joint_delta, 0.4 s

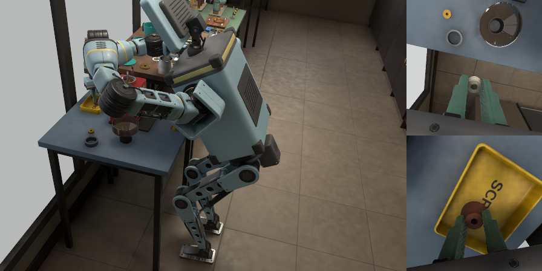R joints 120 9 -98 57 -87 82 -87, 635 -63 797, 0 1 -100, 71 71 1, 24. L joints 159 51 -100 109 118 -101 149, 444 251 1058, 0 1 -100, -100 0 0, 18. Torso joints 329. Base. Camera -181 1442 1837, 14 -79 -59, -97 -23 9

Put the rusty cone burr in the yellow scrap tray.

R495499499497498495498476 L500499500499500500500482
